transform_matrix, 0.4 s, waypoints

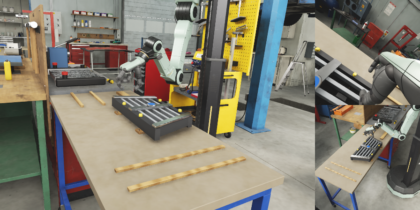R 370 437 129, 7 7 -100, 86 50 10, 40, tips 18 15 141, 20 95 139, 8 53 88, -13 48 78. Base. Camera 206 1646 398, 1 -96 -28, -100 -3 5
matrix: -0.508 0.859 0.069 0.370 0.861 0.504 0.070 0.437 0.025 0.095 -0.995 0.129; gripper: 0.040; thumb: 0.018 0.015 0.141; index: 0.020 0.095 0.139; middle: 0.008 0.053 0.088; ring: -0.013 0.048 0.078
base: 0.000 0.000 0.000

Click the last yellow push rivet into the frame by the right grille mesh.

matrix: -0.508 0.859 0.065 0.346 0.861 0.504 0.063 0.373 0.021 0.088 -0.996 0.172; gripper: 0.059; thumb: 0.020 0.003 0.148; index: 0.019 0.109 0.150; middle: 0.008 0.052 0.090; ring: -0.013 0.049 0.079
